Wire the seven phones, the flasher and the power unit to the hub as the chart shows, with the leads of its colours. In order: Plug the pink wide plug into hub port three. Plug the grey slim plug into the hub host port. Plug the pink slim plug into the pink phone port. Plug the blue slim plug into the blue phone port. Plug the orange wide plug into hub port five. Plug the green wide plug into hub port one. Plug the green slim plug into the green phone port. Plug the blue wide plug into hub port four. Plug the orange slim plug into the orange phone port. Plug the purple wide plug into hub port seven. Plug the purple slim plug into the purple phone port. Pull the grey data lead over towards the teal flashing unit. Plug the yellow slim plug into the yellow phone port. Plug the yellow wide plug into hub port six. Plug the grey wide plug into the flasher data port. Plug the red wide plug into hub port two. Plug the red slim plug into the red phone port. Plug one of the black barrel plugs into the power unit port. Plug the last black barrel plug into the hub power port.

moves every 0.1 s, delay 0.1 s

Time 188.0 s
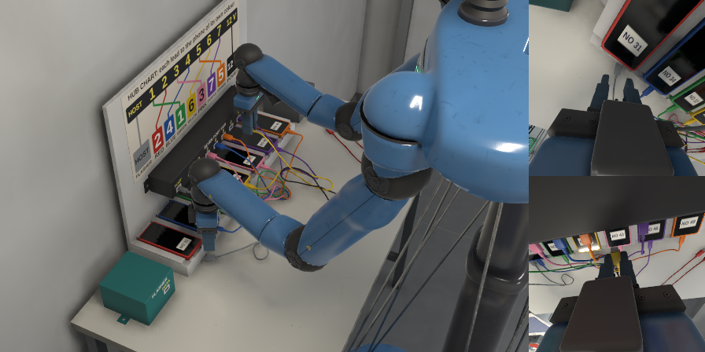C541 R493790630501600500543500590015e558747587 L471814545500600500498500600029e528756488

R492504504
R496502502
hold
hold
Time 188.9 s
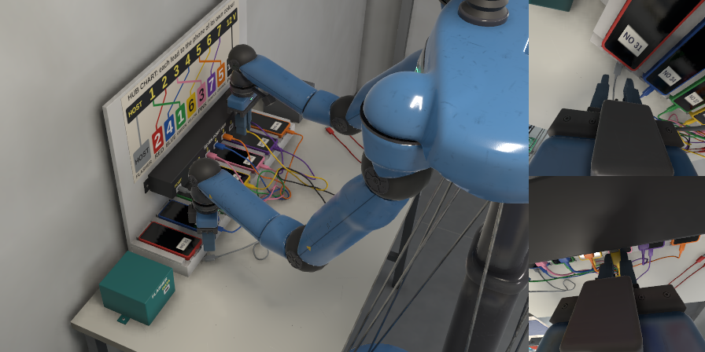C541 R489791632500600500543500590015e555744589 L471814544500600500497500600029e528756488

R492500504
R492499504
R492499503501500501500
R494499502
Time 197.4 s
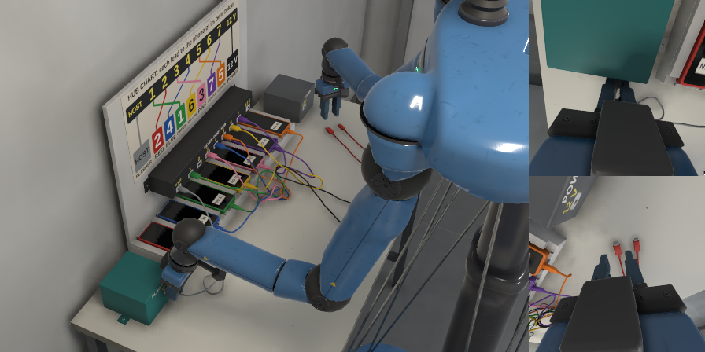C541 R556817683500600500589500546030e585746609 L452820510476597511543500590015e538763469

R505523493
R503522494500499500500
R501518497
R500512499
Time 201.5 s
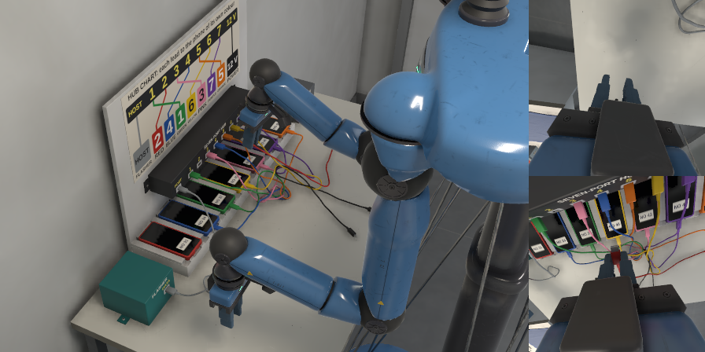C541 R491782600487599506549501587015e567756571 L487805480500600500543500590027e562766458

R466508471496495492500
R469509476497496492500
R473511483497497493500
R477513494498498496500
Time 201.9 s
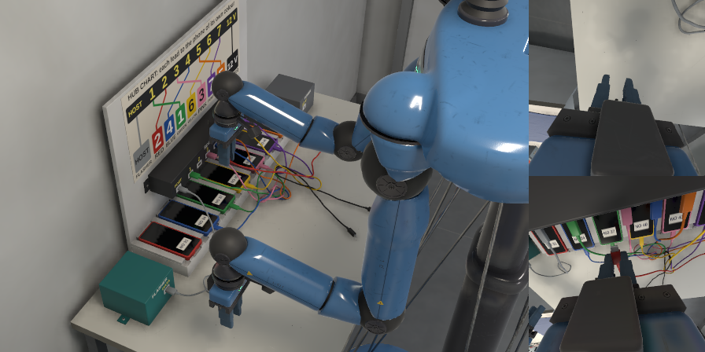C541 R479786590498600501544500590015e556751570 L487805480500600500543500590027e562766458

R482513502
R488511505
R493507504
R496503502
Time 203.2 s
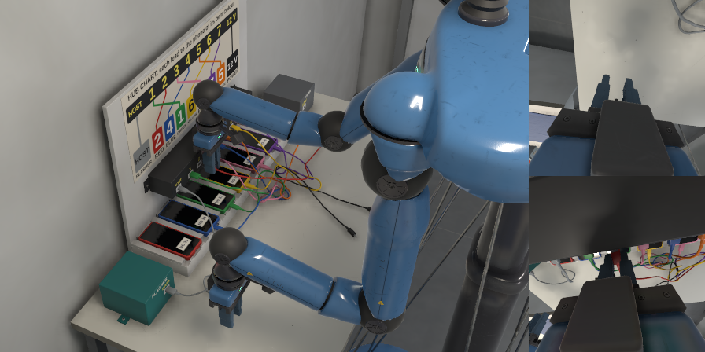C541 R470792591500600500543500590015e546743571 L487805480500600500543500590027e562766458

R491500504
R492500504
R493500504501500501500
R493500504
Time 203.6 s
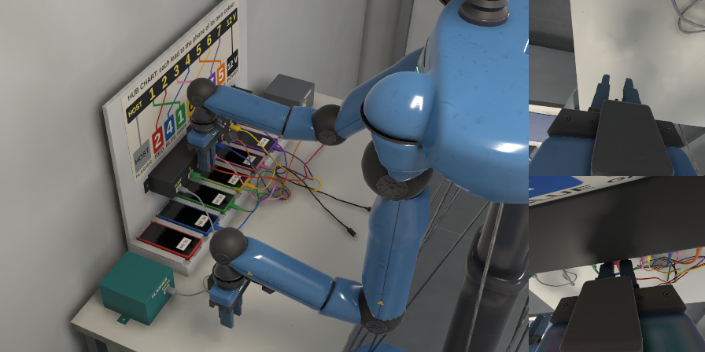C541 R467792592501600500543500590015e544740572 L487805480500600500543500590027e562766458

hold
hold
hold
hold
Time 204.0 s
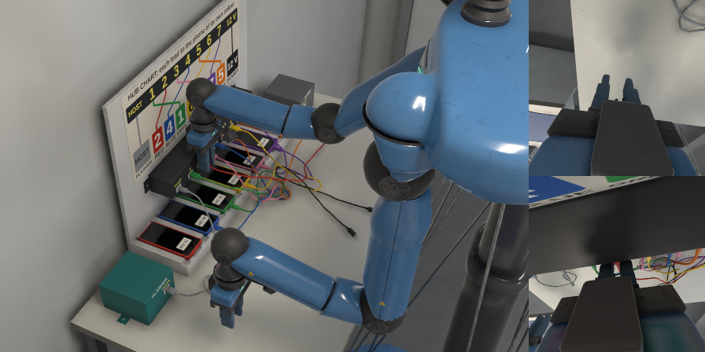C541 R467792593501600500543500590015e543740572 L488805480500600501543500590027e562766458

R492500504501500503500
R490500505502500504500
R488501506502500504500
R487501506502500504500
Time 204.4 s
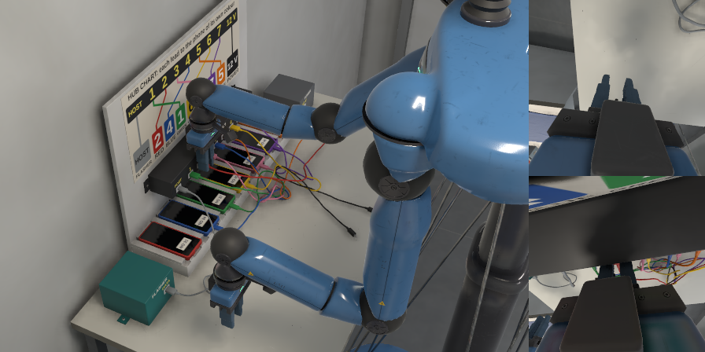C541 R466792593499600501543500590015e543739573 L488805480500600501543500590027e562766458

hold
R489500506
R495500503500500501500
R500499500499500500500
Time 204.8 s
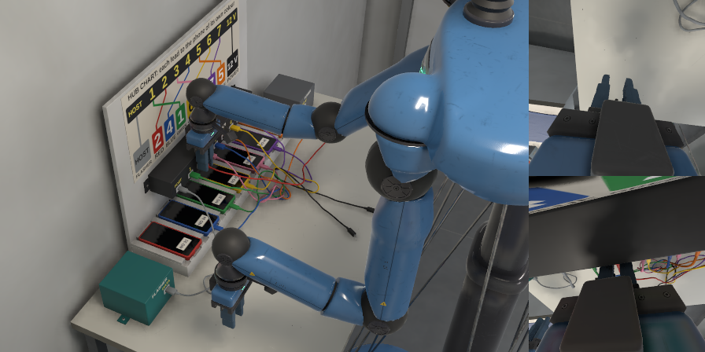C541 R466792593499600501543499590015e543739573 L488804480499600501543500590027e562766458

R501499500500500500500
R501499499500500500500
hold
hold
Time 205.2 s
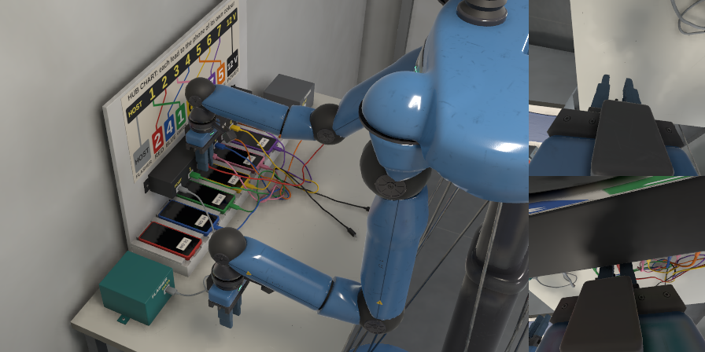C541 R466792593500600500543500590015e543740573 L487805480500600500543500590027e562766458

R500499500500500500512
hold
hold
hold
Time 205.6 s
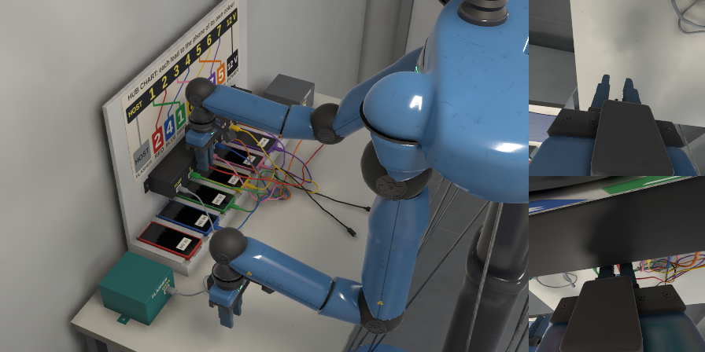C541 R466792593500600500543500590023e543740573 L487805480500600500543500590027e562766458

hold
hold
hold
R501497499
R504494499
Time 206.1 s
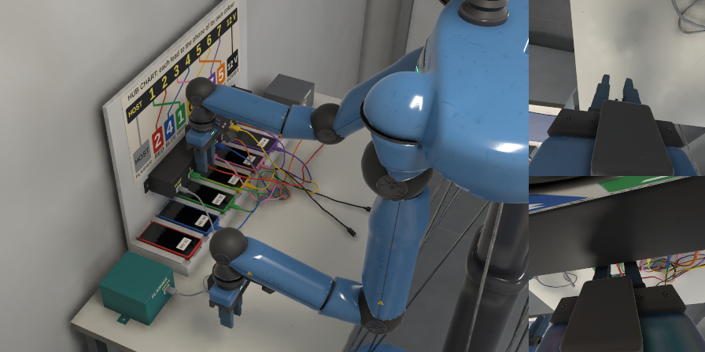C541 R466791593500600500543500590027e544740572 L487805480500600500543500590027e562766458

R510489498500501500500
R516485499500503500500
R525486506501506503500
R533489514502510506500
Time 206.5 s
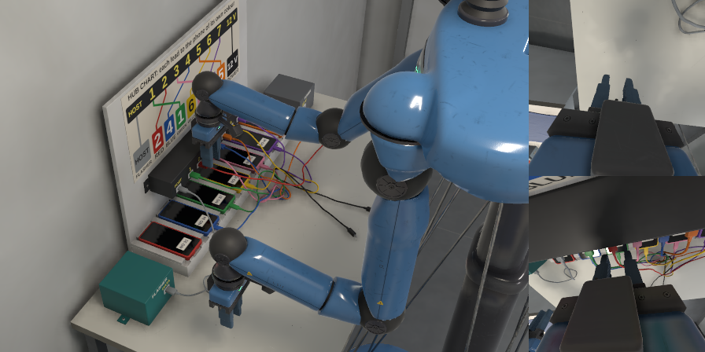C541 R473785594498600501547500588027e550746572 L487805480500600500543500590027e562766458

R539493523502514508500
R541496529502516509500
R542498531501517505500
R542499532500517501500
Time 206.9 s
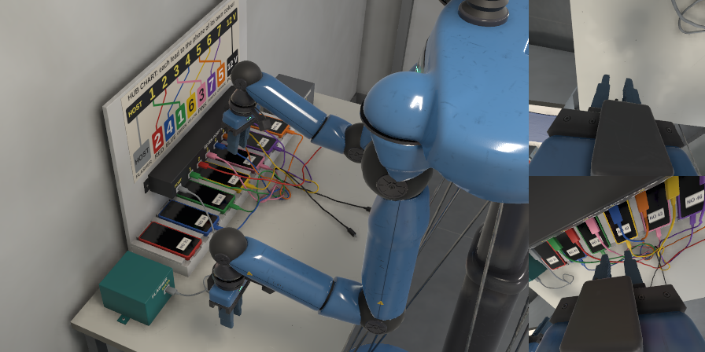C541 R491783605487599505566505575027e567756573 L487805480500600500543500590027e562766458

R540504534500518500500
R538508536499520500500
R536511537499520500500
R536513537499520500500
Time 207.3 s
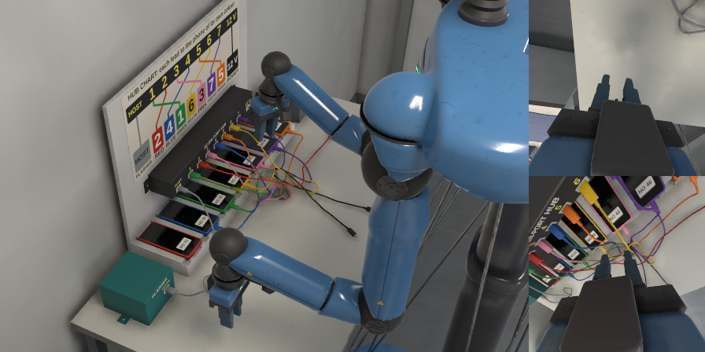C541 R509786621488599508585506552027e576759576 L487805480500600501543500590027e562766458

R536514536497521497500
R537515536495521494500
R536514536494520494500
R536514535494520494500
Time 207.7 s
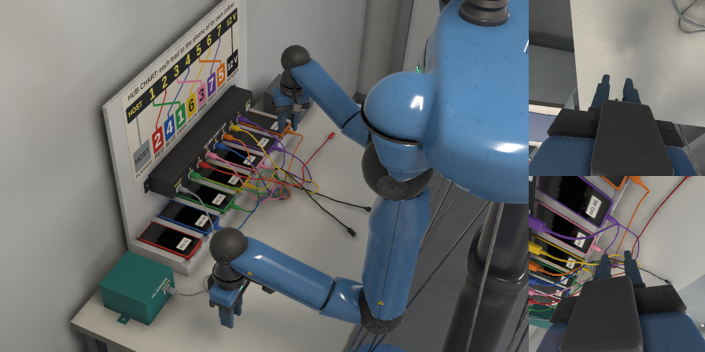C541 R525793638496600503597503522027e580759582 L487805480500600500543500590027e562766458

R535516536497520496500
R533518536500521499500
R532520536500521500500
R531521536500520500500
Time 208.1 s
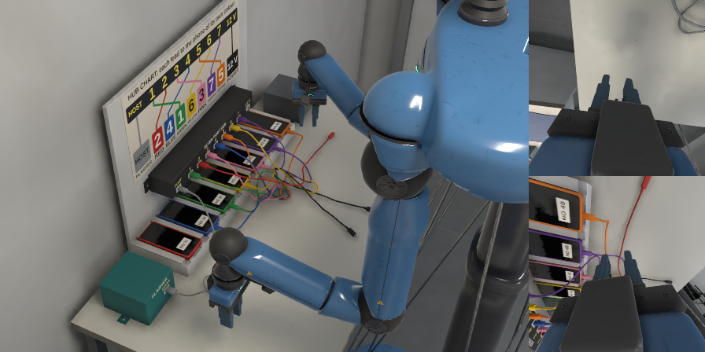C541 R540801654500600499599500490027e583757589 L487805480500600500543500590027e562766458

R530522537501521500500
R530522536501521499500
R529521534501519499500
R526519531501517500500
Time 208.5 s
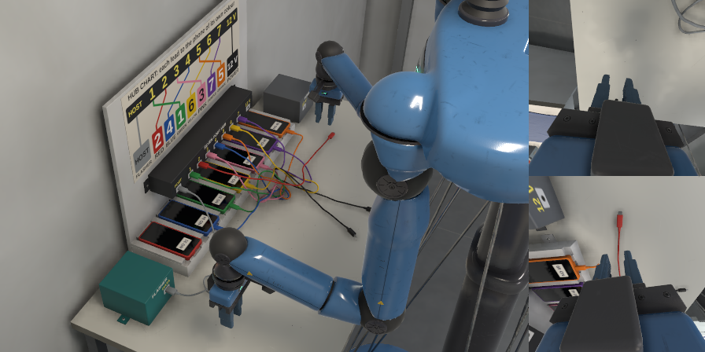C541 R554811670501600500591499459027e586754597 L487805480500600500543500590027e562766458

R519514523501513500500
R512508515501509500500
R506503507
hold
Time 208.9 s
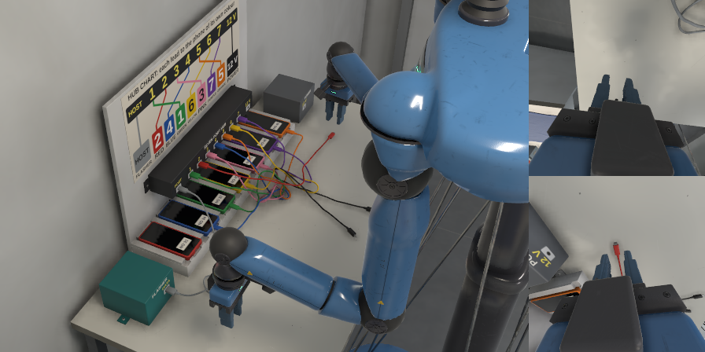C541 R560815677500600500584500446027e588751603 L487805480500600500543500590027e562766458

R499500499500500500500
hold
hold
R499505498
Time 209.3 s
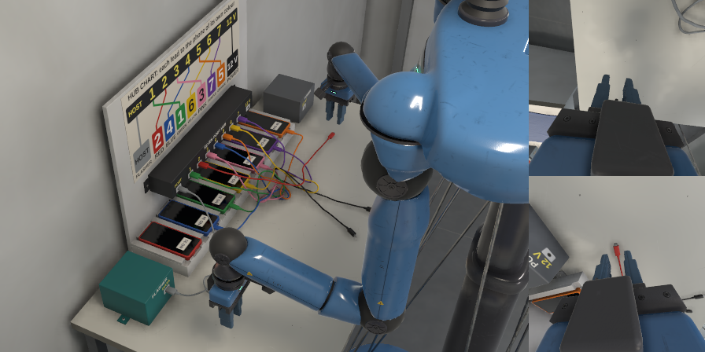C541 R560815677500600500584500446027e587751603 L487805480500600500543500590027e562766458

R497511496
R495518494
R494523493
R495522494
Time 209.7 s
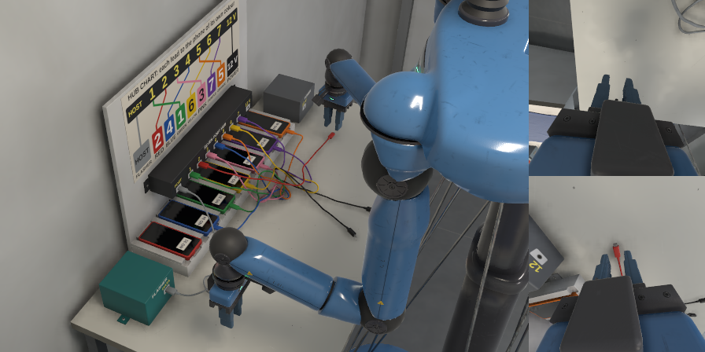C541 R558823675500600500584500446027e587752602 L487805480500600500543500590027e562766458

R497518497
R499512499
R500507500
R500503500
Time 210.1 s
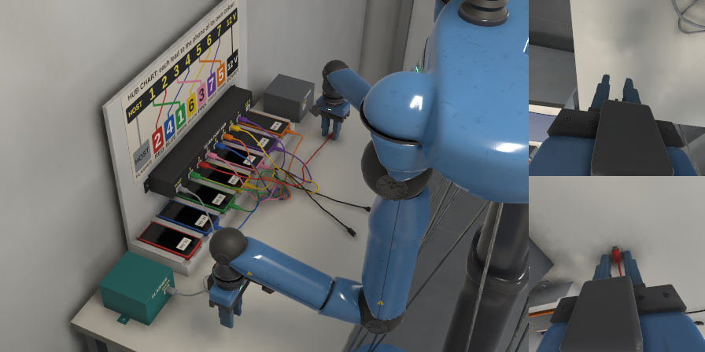C541 R557829674500600500584500446027e586751602 L487805480500600500543500590027e562766458

hold
hold
R500500499500500500473
hold
hold
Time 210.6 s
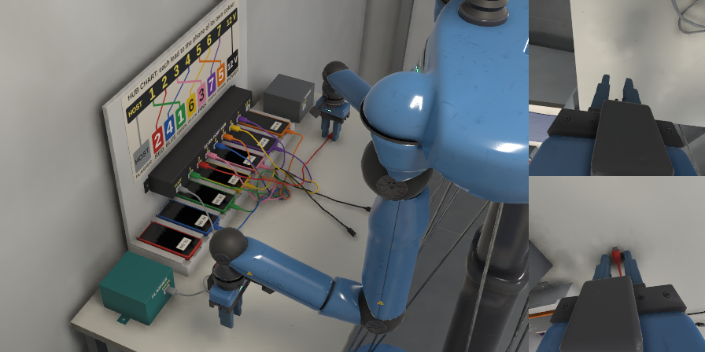C541 R557830674500600500584500446018e586751602 L487805480500600500543500590027e562766458

R500499500
hold
hold
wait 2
R500495500
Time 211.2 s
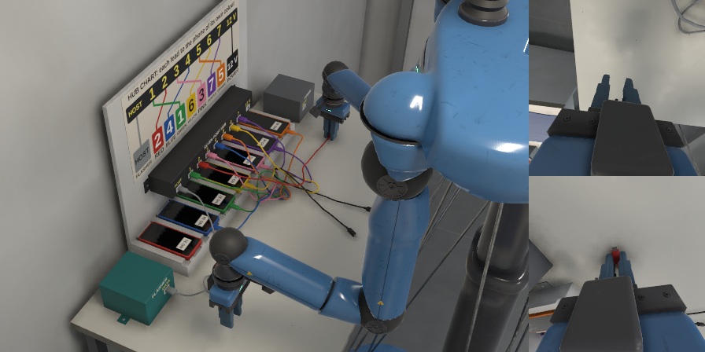C541 R557829674500600500584500446011e586751602 L487805480500600500543500590027e562766458

R500489500
R501480498500499500500
R503472494
R506464488500498500500
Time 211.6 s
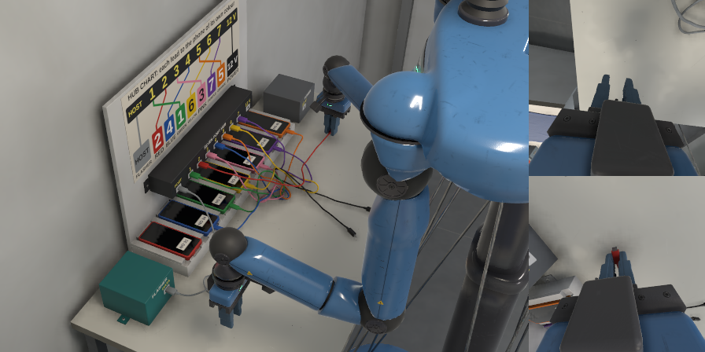C541 R557821673500600500585500447011e587753599 L487805480500600500543500590027e562766458

R508458483500496500500
R508457478499494500500
R507459473500493500500
R504465467503491501500
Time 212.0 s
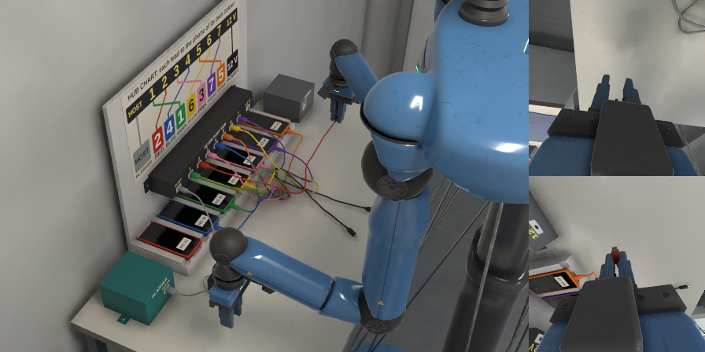C541 R561802663500600501589501454011e591758590 L487805480500600500543500590027e562766458

R500471462506489502500
R498475458507487503500
R497477455508486503500
R497479454508486503500
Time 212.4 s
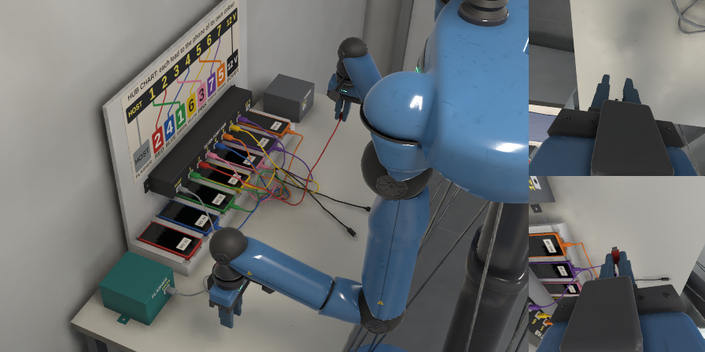C541 R560790645494599512596509472011e597764573 L487805480500600500543500590027e562766458

R496479454508486503500
R492481455507486504500
R488484454507486504500
R483488453504486503500
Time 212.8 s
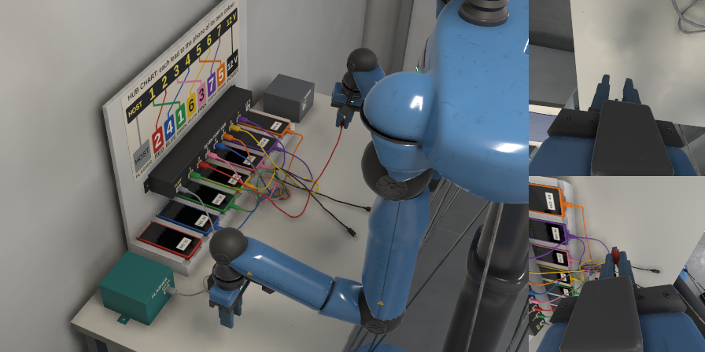C541 R558783627487597521598515492011e603766559 L487805480500600500543500590027e562766458

R479490453501486502500
R477491454501486504500
R476492454502486506500
R476492453501486506500
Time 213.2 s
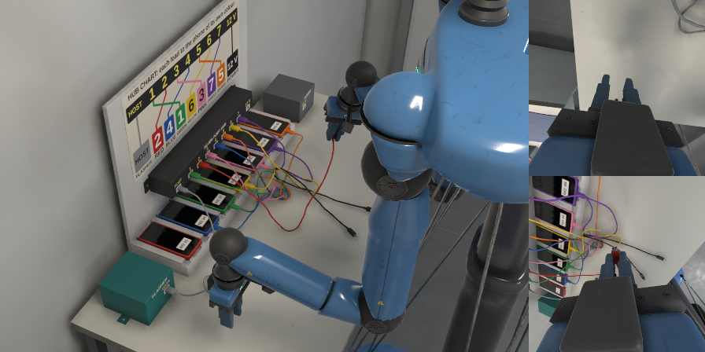C541 R547778604476595521596521516011e614765549 L487805480500600500543500590027e562766458

R476493451499486504500
R475495452497485502500
R474497453497485501500
R472501454497485501500
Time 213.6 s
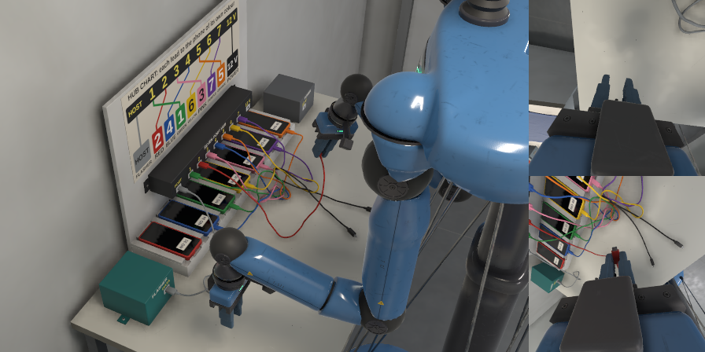C541 R537775583468594513590525536011e617765552 L487805480500600500543500590027e562766458

R471505454498485500500
R470506454498485500500
R470506455498485501500
R471506457499485501500
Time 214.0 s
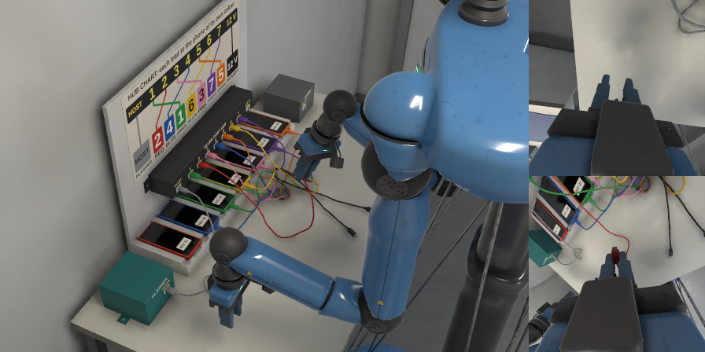C541 R524777563466594504579526555011e611766556 L487805480500600500543500590027e562766458

R474506461499486500500
R481505471499490496500
R489503481500494493500
R495501490500497495500
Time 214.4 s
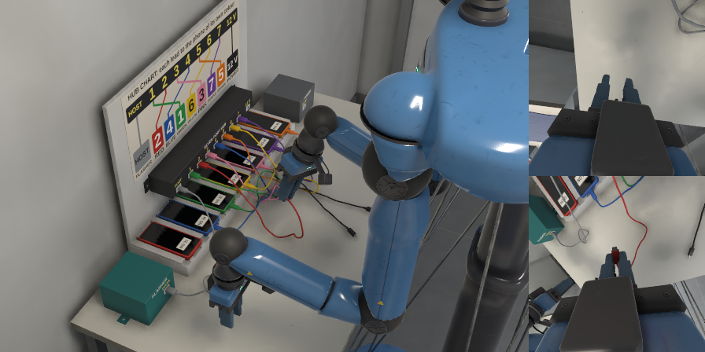C541 R516779550470595499571524566011e603766556 L487805480500600500543500590027e562766458

hold
hold
hold
hold
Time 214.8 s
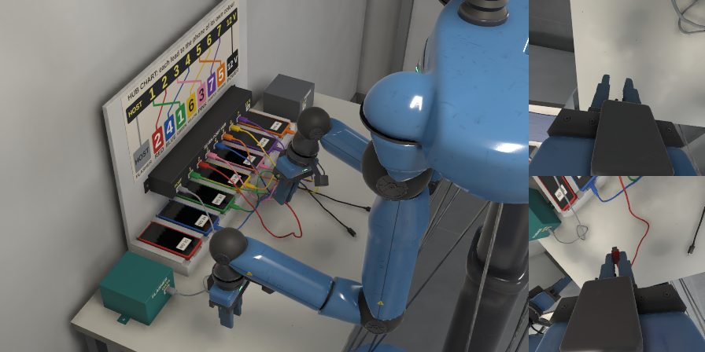C541 R516779549473596498571522567011e599766556 L487805480500600500543500590027e562766458

R493503497500498498500
R486507494500496496500
R476511489501493494500
R467514484502490491500
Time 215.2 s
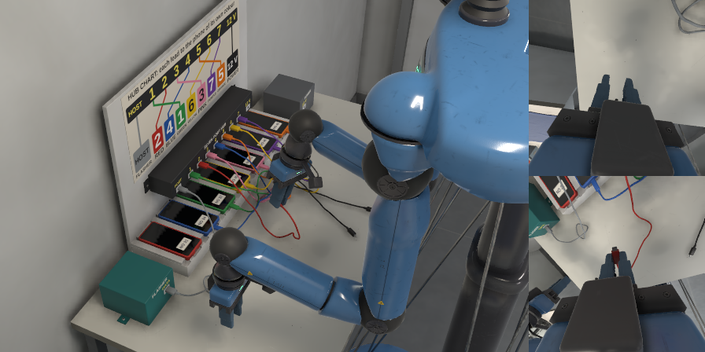C541 R510783546478598497568517572011e591765555 L487805480500600500543500590027e562766458

R463516482502489490500
R462517482502489490500
R461519484502489491500
R462520487502490492500
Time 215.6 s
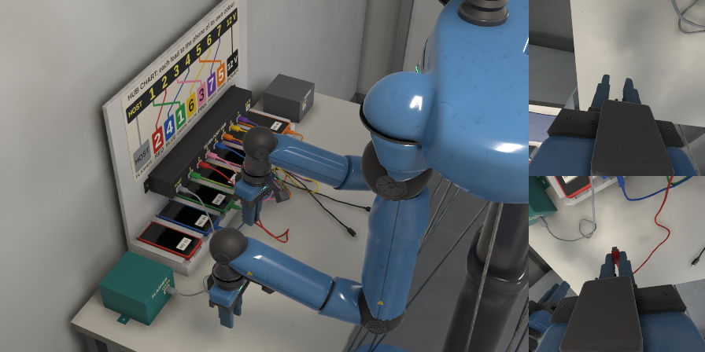C541 R492791538495600499556504583011e570759551 L487805480500600500543500590027e562766458

R463522493502492495500
R465524498501492498500
R469527502500493500500
R474528504500495501500
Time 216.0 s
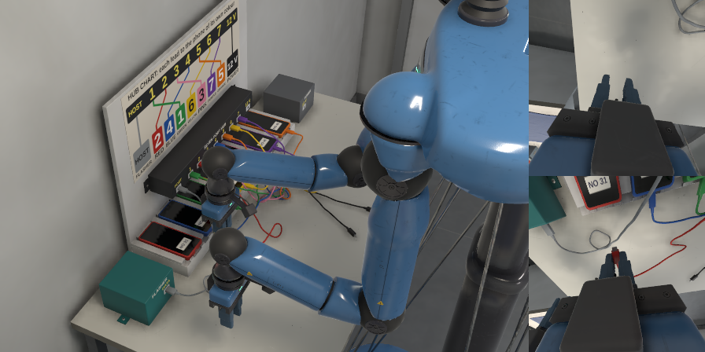C541 R479800536501600500546499589011e558752549 L487805480500600500543500590027e562766458

R482529505
R489529506500499501500
R494527506
R497523505
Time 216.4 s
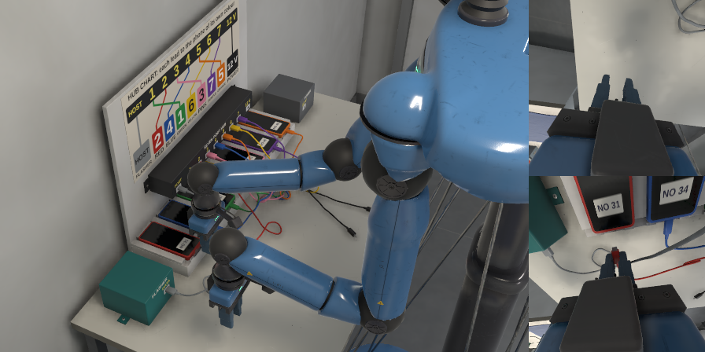C541 R471814539501600501543499590011e550747549 L487805480500600500543500590027e562766458

R499516503
R500509501
hold
R500501500
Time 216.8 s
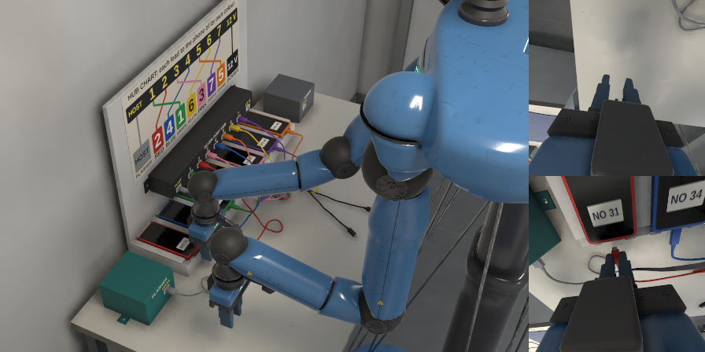C541 R471819539500600501543499590011e549746549 L487805480500600500543500590027e562766458

hold
hold
R497499502
R494498504
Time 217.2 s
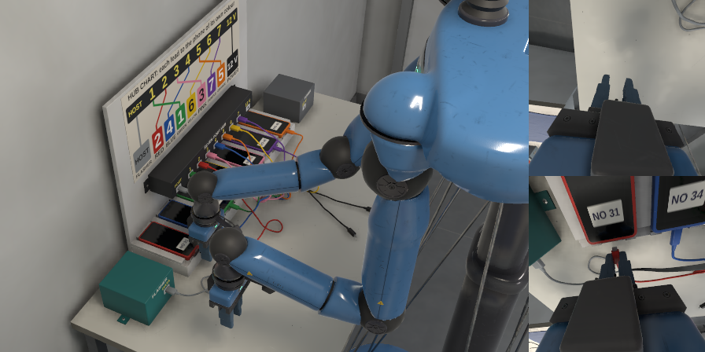C541 R470819540500600501543499590011e548746549 L487805480500600500543500590027e562766458

R492498504
R491499504
R492500504500500501500
R492499504
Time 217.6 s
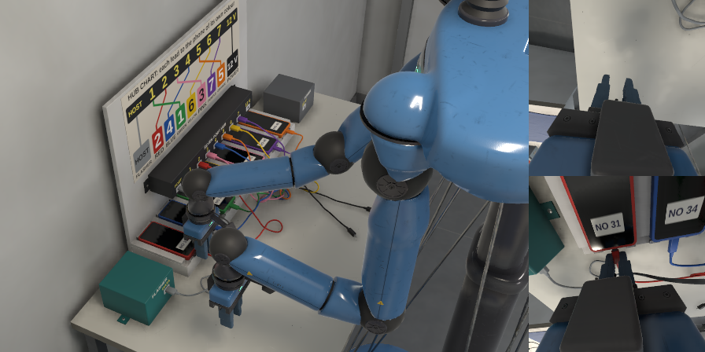C541 R468819541501600500543500590011e544742550 L487805480500600500543500590027e562766458

R492499504
hold
hold
R491500504501500503500
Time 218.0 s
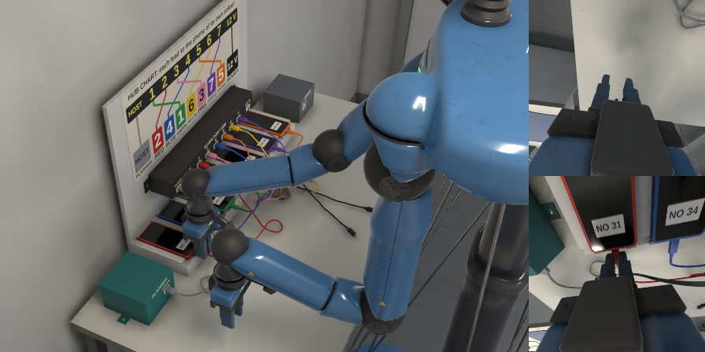C541 R467819541501600500543500590011e543742550 L488805480500600501543500590027e562766458

R489500505502500504500
R488500506502500504500
R487500507502500504500
R488500506
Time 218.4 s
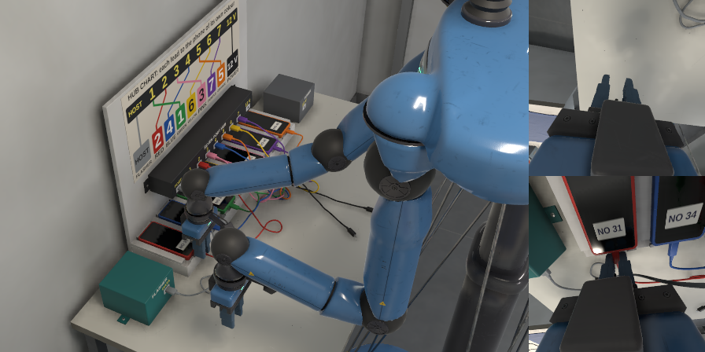C541 R466819541500600501543499590011e543741550 L488804480500600501543500590027e562766458

R489500505
R495499502500500502500
R502499500499500500500
R503499499
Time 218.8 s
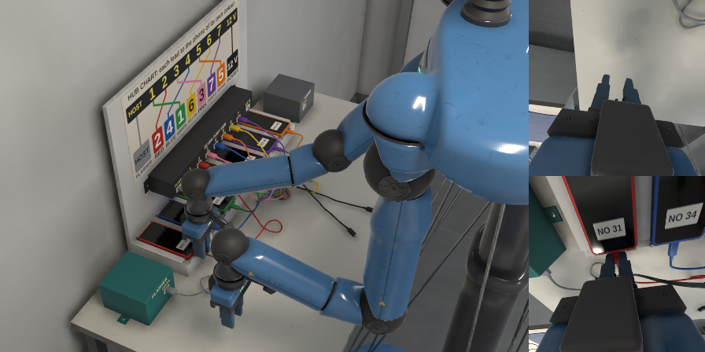C541 R466819542500600500543500590011e544742550 L487805480500600500543500590027e562766458

hold
hold
hold
hold
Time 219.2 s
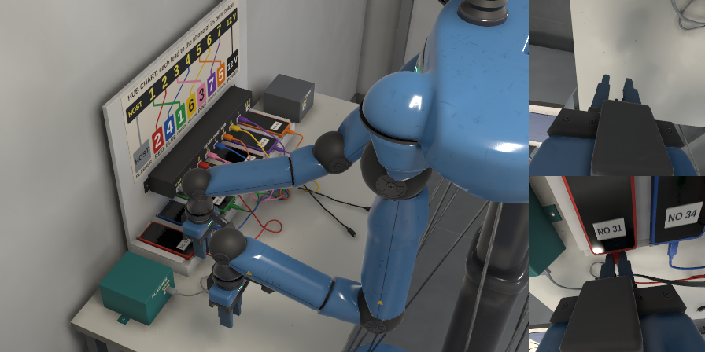C541 R467819541499600500543500590011e545743550 L487805480500600500543500590027e562766458

hold
R501499499500500499512
hold
hold
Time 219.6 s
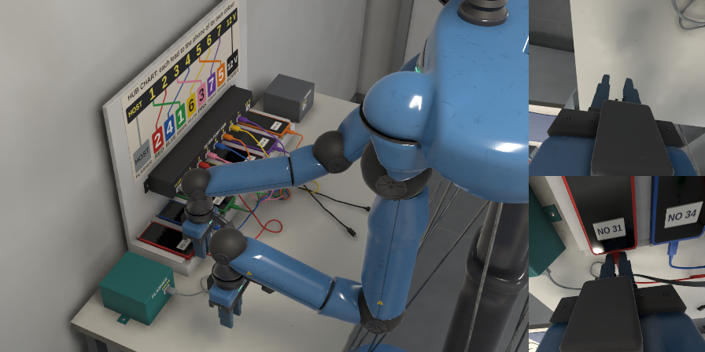C541 R467819541500600500543500590011e544743550 L487805480500600500543500590027e562766458

hold
hold
hold
R501499500
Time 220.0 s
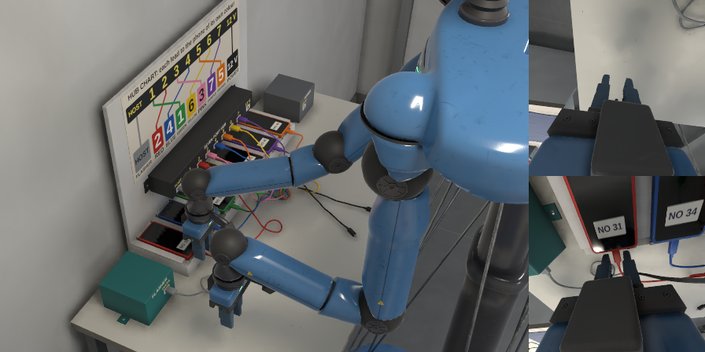C541 R467819541500600500543500590023e544742549 L487805480500600500543500590027e562766458

R502495500
R504488498500501500500
R507480496500503501500
R513474495500506500500
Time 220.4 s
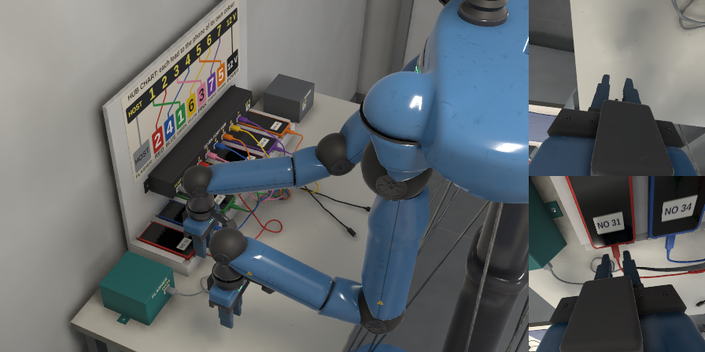C541 R469814540500600500545500589023e548746549 L487805480500600500543500590027e562766458

R519472495500510500500
R526476498500516500500
R535484502500524499500
R542491505500531499500
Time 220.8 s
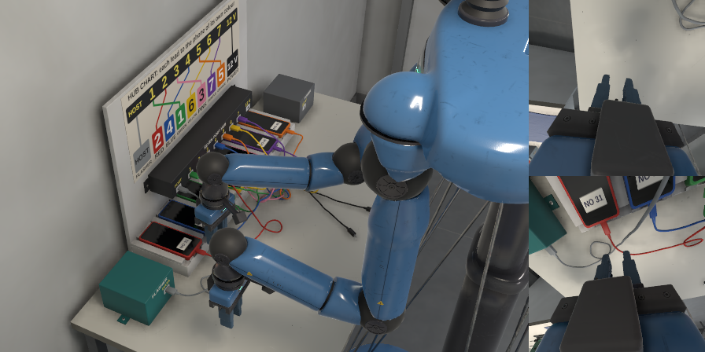C541 R480804539500600500566500575023e559753550 L487805480500600500543500590027e562766458

R547495507500536500500
R549497508500538500503
R549498508500538499500
R549499508500538499500
